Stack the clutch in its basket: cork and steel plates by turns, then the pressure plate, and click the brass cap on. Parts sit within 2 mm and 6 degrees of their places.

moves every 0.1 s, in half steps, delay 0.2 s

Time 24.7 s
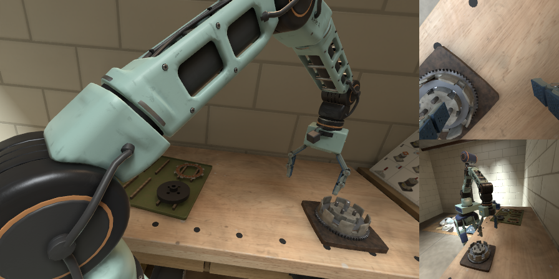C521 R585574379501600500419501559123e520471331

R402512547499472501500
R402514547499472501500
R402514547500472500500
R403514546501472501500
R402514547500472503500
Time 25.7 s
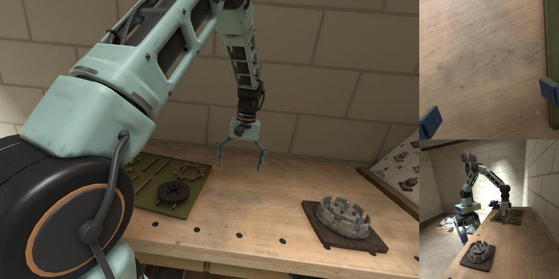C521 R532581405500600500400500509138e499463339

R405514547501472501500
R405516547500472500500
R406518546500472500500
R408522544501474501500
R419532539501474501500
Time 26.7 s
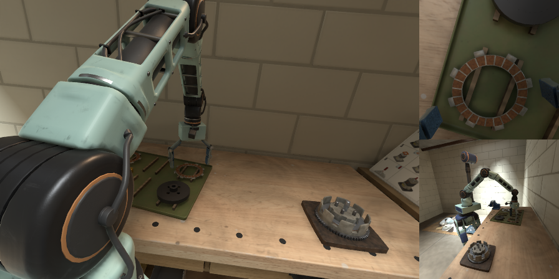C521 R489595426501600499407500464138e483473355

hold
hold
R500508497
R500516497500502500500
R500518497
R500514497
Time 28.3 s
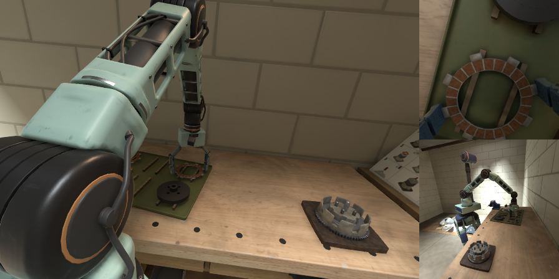C521 R489600426500600500406500466129e484476357

R504454498
R521434490500508500500
R542430479500516500500
R569444469499522501500
R585466460499526501500
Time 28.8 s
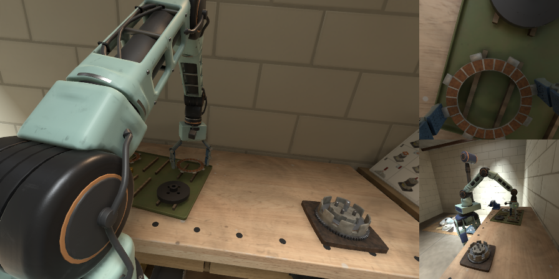C521 R490591425500600501405500468129e484471353

R595482456499528501500
R594488454499526499500
R594490454499526499500
R597492454499528499500
R597490454500528500500
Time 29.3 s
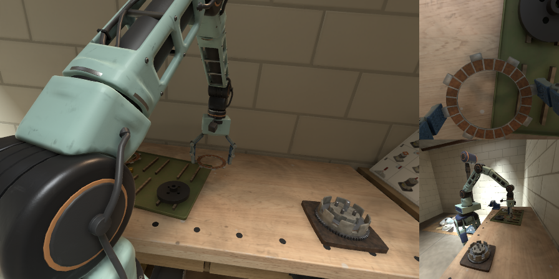C521 R513582414500600500400500491129e492463344

R595490456500528500500
R597490454499528499500
R597490454499528499500
R597490454500526500500
R595490456500526500500
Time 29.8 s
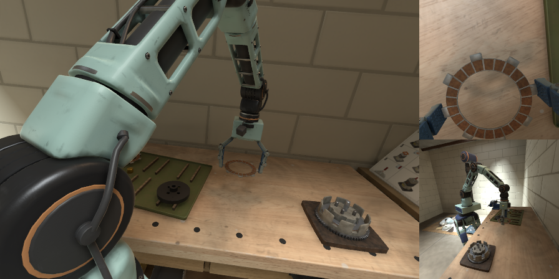C521 R539579401500600500402500517129e501462338

R595490456500528500500
R597492454500528497500
R595492456500528497500
R595490456500528500500
R598494453500528500500
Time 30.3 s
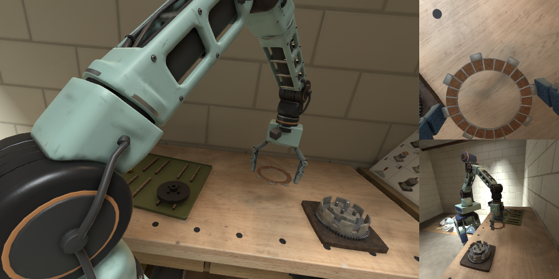C521 R565577388500600500409500542129e511465333

R597496454501526499500
R597498454501528499500
R595502456500528500500
R595508456499526499500
R590516458500524497500
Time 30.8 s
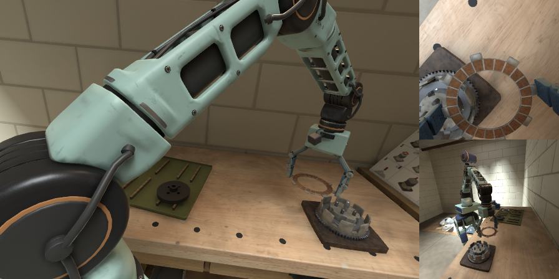C521 R591575376500600500423500564129e523473330

R566534469501514499500
R543548478
R520544491
R507532498500500497500
R500516500
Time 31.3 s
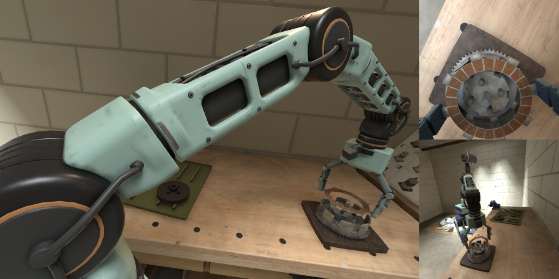C521 R611582366499600500435499576129e536487327

hold
hold
hold
hold
R500504500
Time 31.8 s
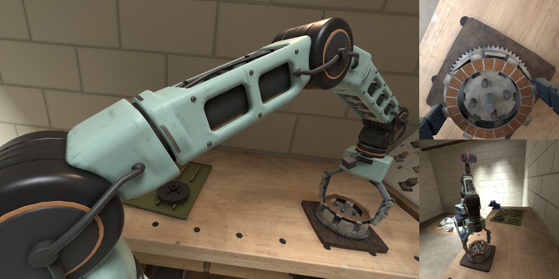C521 R612586365501600500435500576129e537489328

R500510500
R500514500
R500516500
R500522500
R500526500
R500522500
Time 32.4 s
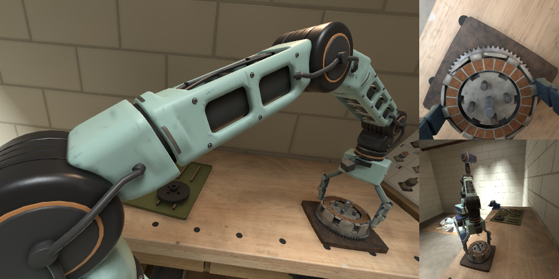C521 R612589365500600500435500576129e537490328

R501514499
hold
hold
R500500500500500503510
hold
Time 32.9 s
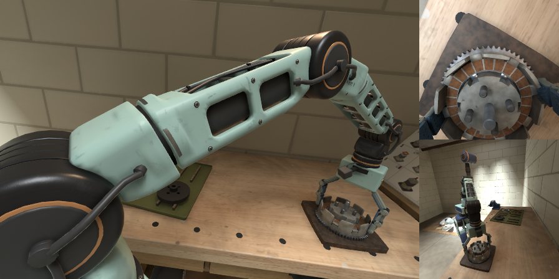C521 R612593365501600500435500576129e538493328

R500500500500502500500
hold
hold
hold
R500474500
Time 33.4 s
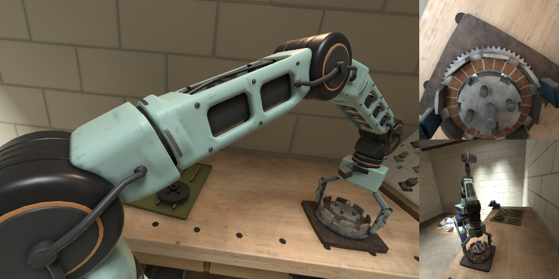C521 R612593365500600500436500577138e538493328

R497444500
R477422503
R453422508e455430504
R423442514
R400472518499498501488
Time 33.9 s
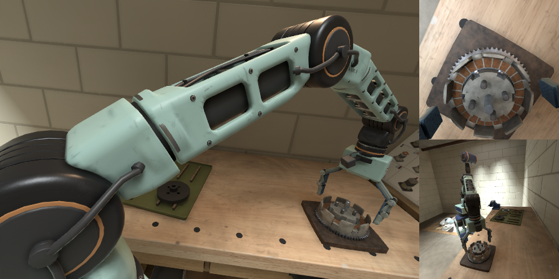C521 R610583366500600500436500577138e535486327

R390492519499494501500
R389498521499492501500
R390500519499488501500
R387502519499484501500
R389504521499484501500
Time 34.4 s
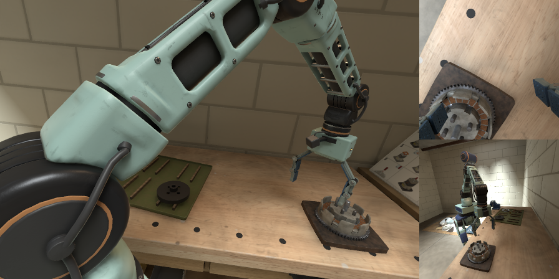C521 R585575371501600500433500575126e518466328

R387506522500484503500
R389506521499484501500
R391506518500486500500
R389508521501484501500
R390506519499484501500
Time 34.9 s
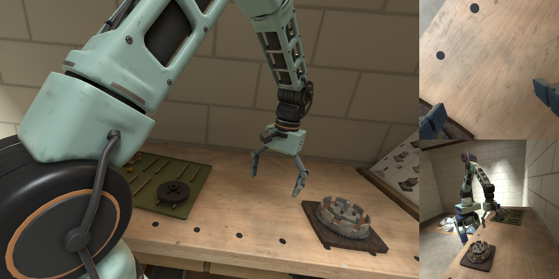C521 R554577376501600500423501564126e502455327

R390506519499484501500
R390506519499484501500
R389506521500484503500
R389506521501484501500
R390508519500486500500
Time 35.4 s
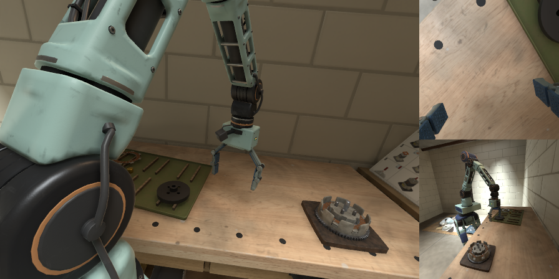C521 R524578382501600500414501552126e489450327

R391508518499486501500
R392506521499484501500
R390506519499484501500
R393506519501484501500
R389506521501484501500
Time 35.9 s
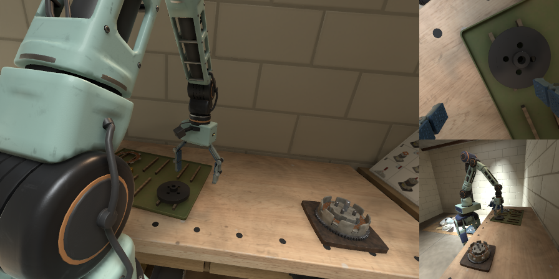C521 R494580388501600500408501539126e478448328

R390506519500484500500
R389508521499484501500
R392508521500484503500
R389506521501484501500
R390506519501484501500
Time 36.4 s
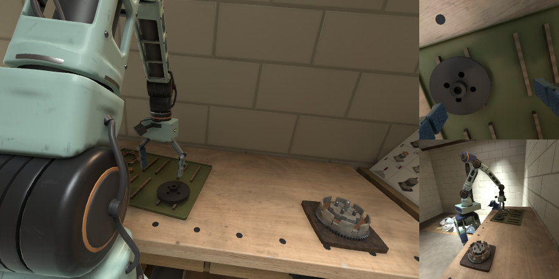C521 R464582394501600500403501525126e467450332

R390506519500484500500
R393508519500486500500
R389508521501484501500
R392510521501484501500
R394514521501484501500
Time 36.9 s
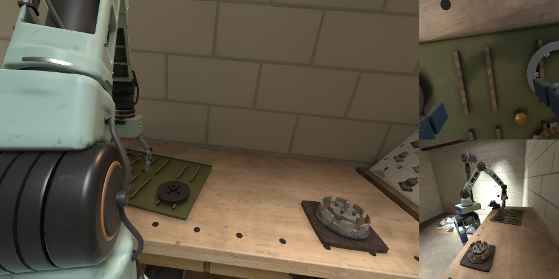C521 R434584400501600500401501510126e455455338

R408528518500486503500
R424542513500488503500
R456544508501492501500
R483536503
R499518501
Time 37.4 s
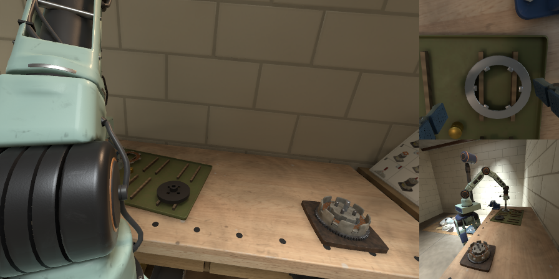C521 R407590405500600499400500496126e442466346

R501506501
R501500501500500500500
hold
hold
R501508499
R501516499500500500476
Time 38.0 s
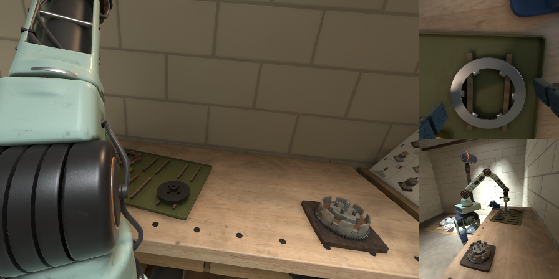C521 R405595405500600500400500495126e441469348

R501514499
R500506500
hold
hold
hold
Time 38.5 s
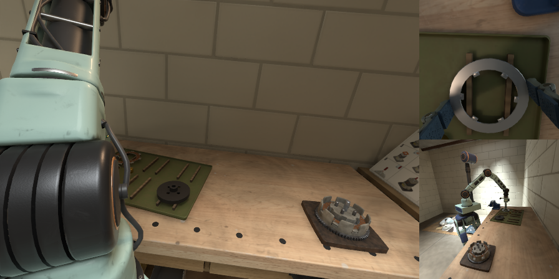C521 R405598405500600500400500495110e440470349

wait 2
R500478500
R506452500
R530432495500504500500
R555426489500508500500
R582444484500512500500
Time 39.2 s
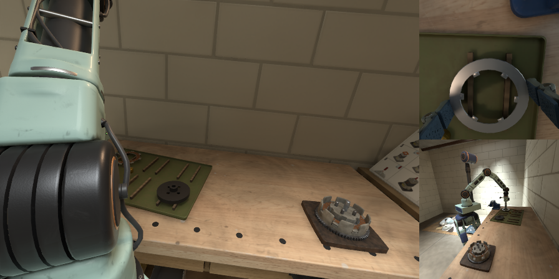C521 R406593405500600500400500495109e441467347

R601470481499514499500
R610488481497514500500
R609492482497514500500
R611494479499512499500
R608494479501512499500
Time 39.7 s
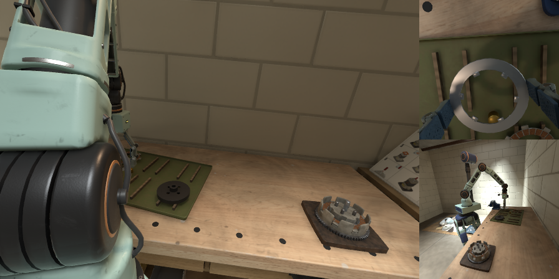C521 R428581401500600500400500506109e454455338

R608492479500514500500
R610492481499514499500
R610494481499514499500
R610494481499512499500
R611494479499512499500
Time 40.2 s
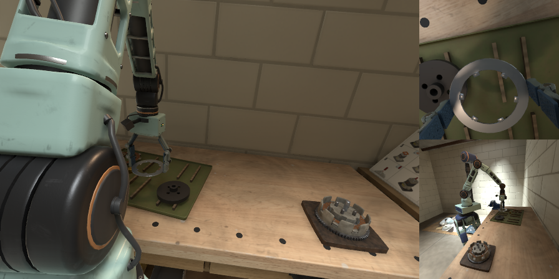C521 R458579395499600500402499518109e466449331

R610494481500514500500
R607494481500514500500
R608494479500514497500
R613492481500514497500
R610492481500512500500
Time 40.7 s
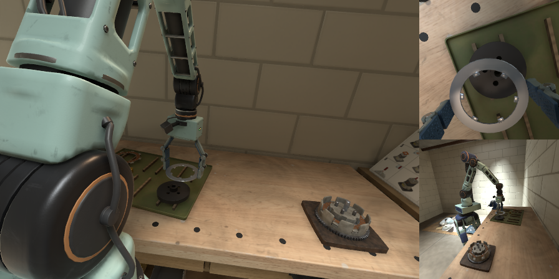C521 R488578389499600500405499530109e477447326

R610494481500512500500
R610494481499514499500
R611494479499514499500
R610494481501514499500
R610494481501514499500
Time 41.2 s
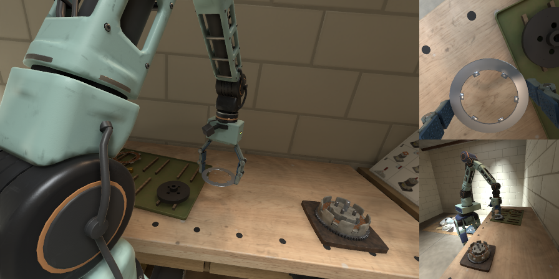C521 R519576383499600500409499542109e487448325

R610494481501514499500
R610494481499512499500
R610492481500512497500
R611494479501514499500e544528509
R611494479501514499500
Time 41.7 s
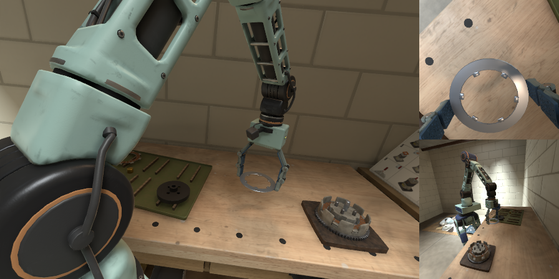C521 R549574377499600500415499553109e500453325

R610496481500514500500
R611496479499514499500
R613498481500514497500
R611500482501514499500
R610504481501512499500
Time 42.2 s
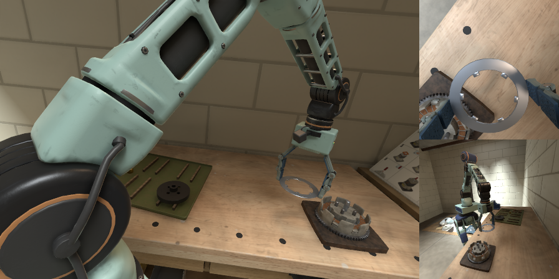C521 R579573372499600499423500564109e514463328

R608510479501512499500
R592530482500510497500
R566548489
R535548495
R513540498
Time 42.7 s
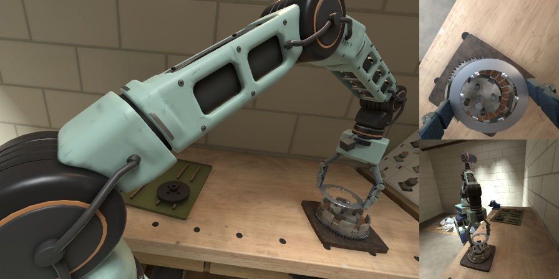C521 R607576366499600500431499572109e532482328

R501524501
R500512503
R499504501
hold
hold
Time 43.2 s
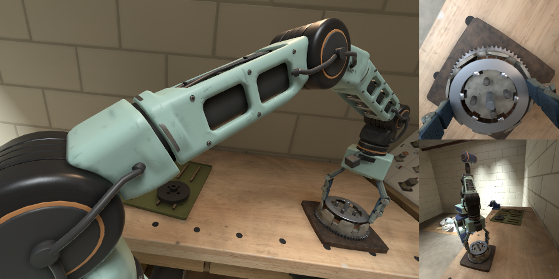C521 R612585365500600500431500572109e536490328

R500500500501502501512
hold
R500500500500500500500
hold
hold
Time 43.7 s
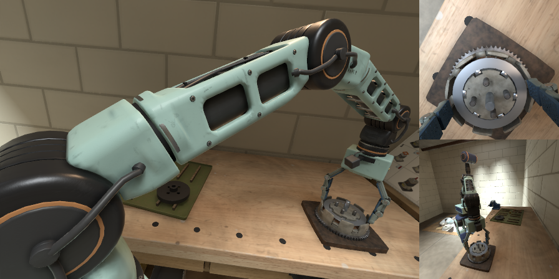C521 R612585365500600500431500573117e536490328

hold
R493476502
R483452506
R455444518
R426454528500500500516
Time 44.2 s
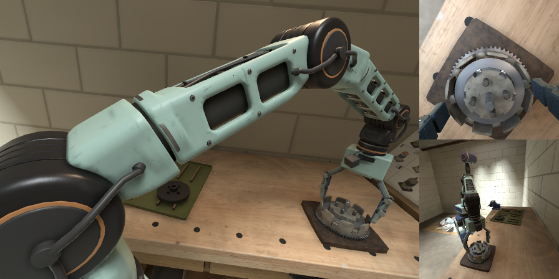C521 R612583365500600500431500573122e536488328

R405472539
R398490540
R398500540
R398502540
R398504540
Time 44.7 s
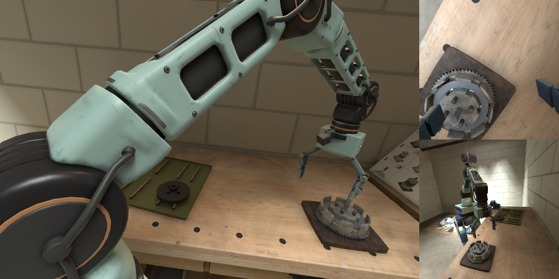C521 R592574374501600501431500573137e522471330

R395506540
R399506539499502501500
R399508539
R399508542
R398508540
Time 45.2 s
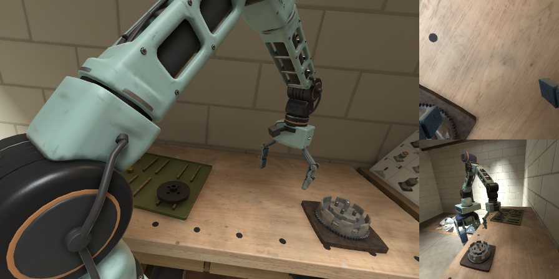C521 R564575385501600500432500573138e506462333

R400508540
R399508539
R396508542
R398508540499502501500
R399508539
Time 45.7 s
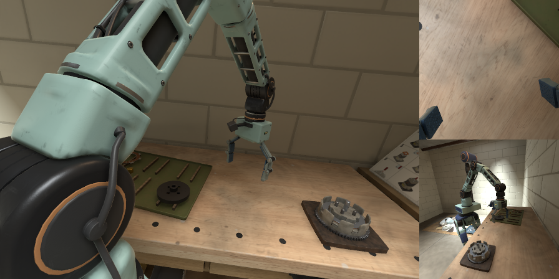C521 R536577396501600500432500573138e493458337

R399510539
R399510539
R398508540
R399508542
R400508540501502501500
